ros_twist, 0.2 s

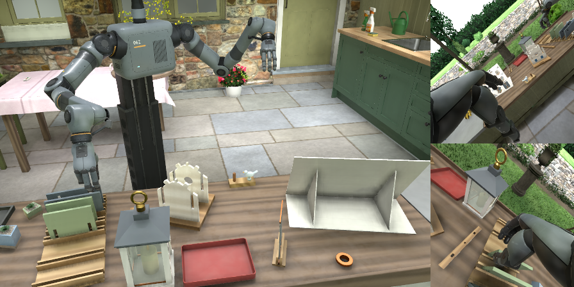R 624 -516 1030, -11 9 -99, 87 -47 -14, 31, tips 17 23 124, 26 71 124, 6 70 125, -13 40 66. L 502 401 1205, 17 -14 -98, -74 63 -22, 96, tips 17 13 122, 29 -106 123, 6 -107 125, -18 -107 121. Base. Camera 1585 -753 1640, -70 54 -47, 62 78 -3

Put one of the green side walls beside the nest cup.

right_twist: {linear: {x: -0.067, y: -0.231, z: -0.039}, angular: {x: -0.17, y: -0.26, z: 0.24}}
right_gripper: {position: 0.030}
right_thumb: {thumb_x: 0.000, thumb_y: 0.000, thumb_z: 0.000}
right_index: {index_x: 0.000, index_y: 0.000, index_z: 0.000}
right_middle: {middle_x: 0.000, middle_y: 0.000, middle_z: 0.000}
right_ring: {ring_x: 0.000, ring_y: 0.000, ring_z: 0.000}
left_twist: {linear: {x: 0.000, y: 0.000, z: 0.000}, angular: {x: 0.00, y: 0.00, z: 0.00}}
left_gripper: {position: 0.096}
left_thumb: {thumb_x: 0.000, thumb_y: 0.000, thumb_z: 0.000}
left_index: {index_x: 0.000, index_y: 0.000, index_z: 0.000}
left_middle: {middle_x: 0.000, middle_y: 0.000, middle_z: 0.000}
left_ring: {ring_x: 0.000, ring_y: 0.000, ring_z: 0.000}
cmd_vel: {linear: {x: 0.000, y: 0.000}, angular: {z: 0.00}}
